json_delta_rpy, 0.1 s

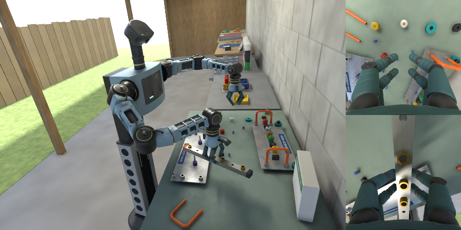R 492 -149 956, 0 0 -100, -31 -95 0, 23, tips 19 -19 130, 19 20 130, -19 20 130, -19 -19 130. L 490 362 1030, 0 0 -100, 89 45 0, 21, tips 19 19 131, 19 -19 131, -19 -19 131, -19 19 131. Base. Camera 754 -967 1607, -44 79 -43, 89 43 -12

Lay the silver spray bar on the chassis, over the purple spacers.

{"right": {"position": {"x": -11.2, "y": 10.8, "z": 1.5}, "rotation": {"roll": -0.1, "pitch": -0.1, "yaw": 10.0}, "grip": 0.07, "thumb": {"thumb_x": 0.0, "thumb_y": -0.6, "thumb_z": 0.9}}}
